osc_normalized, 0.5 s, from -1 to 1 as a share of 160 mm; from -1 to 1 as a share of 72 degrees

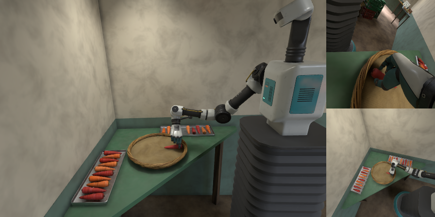R 463 -288 63, 0 0 -100, -4 100 0, 19, tips 15 23 124, 15 70 125, 6 43 69, -10 42 61, -21 40 55. Base. Camera 475 784 717, 7 -94 -34, -100 -6 -5

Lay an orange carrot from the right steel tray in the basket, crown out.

[-0.139, -0.476, 0.189, -0.055, 0.002, -0.300, 0.60, 0.000, 0.000, 0.000, 0.000, 0.000, 0.000, 0.000, 0.002, 0.017, 0.000, -0.001, 0.011, -0.003, 0.003, 0.010, 0.000, 0.000, 0.000]
